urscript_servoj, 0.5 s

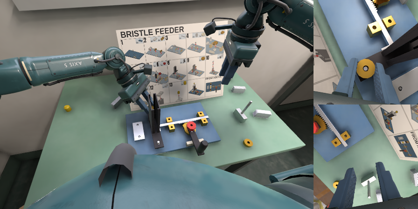R joints 82 65 -64 114 -86 108 -21, 400 -301 981, 0 0 -100, 94 -34 0, 32. L joints 87 16 -100 81 -57 65 -73, 424 -58 858, -35 -46 -82, -80 61 0, 26. Torso joints 333. Base. Head -12 50. Camera 105 -16 1257, 63 -13 -77, -21 -98 0
servoj([1.4281, 1.1310, -1.1255, 1.9857, -1.4959, 1.8865, -0.3662]) # right
rq_move(180) # right
servoj([1.5180, 0.2773, -1.7487, 1.4058, -0.9978, 1.1324, -1.2790]) # left
rq_move(194) # left
set_torso([0.333])
set_base([0.000, 0.000, 0.0000])
set_head([-0.2105, 0.8714])

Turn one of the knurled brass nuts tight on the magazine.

servoj([1.5100, 0.2575, -1.7375, 1.3712, -0.9918, 1.1775, -1.3403]) # left
rq_move(160) # left
set_base([0.000, 0.000, -0.0002])
